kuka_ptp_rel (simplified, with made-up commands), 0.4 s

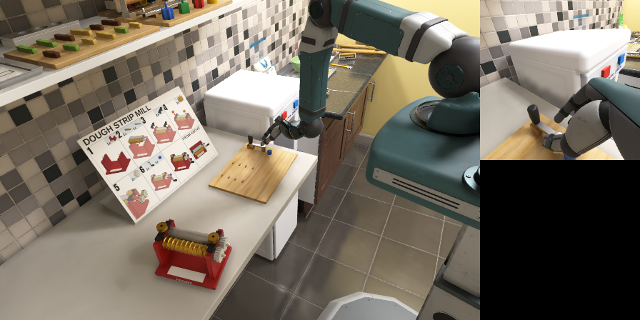R joints 10 71 109 -58 61, 622 -66 925, 60 42 -67, 58 -82 0, 12, tips 16 28 125, 15 66 125, 7 43 75. Torso joints 852. Base. Camera -51 699 1585, 59 -55 -59, -72 -69 -8

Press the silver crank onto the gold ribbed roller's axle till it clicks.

PTP_REL {A1 0.16, A2 0.95, A3 -1.04, A4 0.29, A5 0.38}
GRIP(11.9)
